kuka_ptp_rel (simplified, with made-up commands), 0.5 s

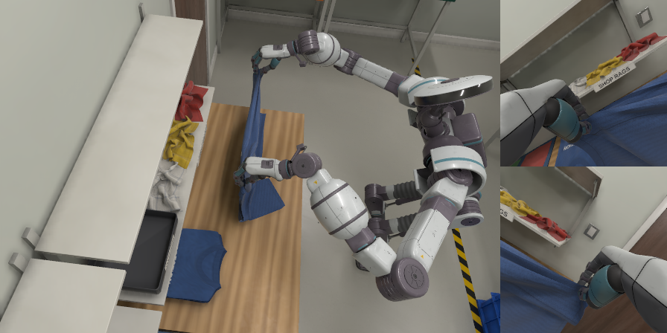R joints 102 47 -39 109 41 -83 39, 859 -256 1089, 38 1 -92, 92 2 38, 0, tips 21 51 151, 31 69 154, 6 67 153. L joints 129 65 -76 110 53 -65 52, 840 337 1088, 38 1 -92, -92 -3 -38, 1, tips 26 -48 152, 29 -71 155, 6 -68 154. Torso joints 292. Base. Camera 799 1074 2194, 2 -59 -81, -99 -13 7

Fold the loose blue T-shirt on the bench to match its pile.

R: PTP_REL {A1 -0.43, A2 -0.54, A3 -0.41, A4 -1.34, A5 -0.67, A6 1.17, A7 -0.45}
L: PTP_REL {A1 0.11, A2 -0.73, A3 -1.44, A4 -1.41, A5 -0.54, A6 1.32, A7 0.15}
L: GRIP(0.0)
SET_torso({t1 2.1})
